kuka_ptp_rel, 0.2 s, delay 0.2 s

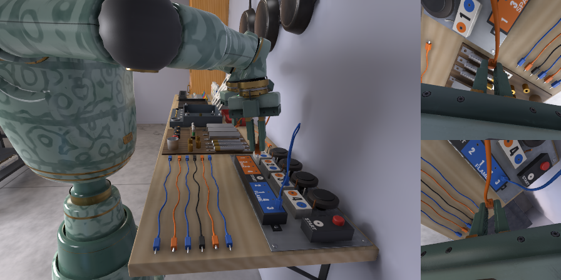R joints 93 24 -93 91 111 -105 26, 523 -106 1014, 16 -7 -98, 95 -27 17, 12. L joints 82 46 -85 106 108 -109 34, 476 229 980, 9 8 -99, -87 -48 -12, 12. Torso joints 371. Base. Camera 462 -630 1214, -9 93 -34, 99 11 3

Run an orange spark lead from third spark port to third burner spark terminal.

R: PTP_REL {A1 -3.04, A2 0.19, A3 2.94, A4 -0.08, A5 -4.55, A6 6.81, A7 0.51}
R: GRIP(0.0)
L: PTP_REL {A1 -4.01, A2 2.44, A3 3.88, A4 0.62, A5 -4.25, A6 9.04, A7 -4.19}
L: GRIP(0.0)
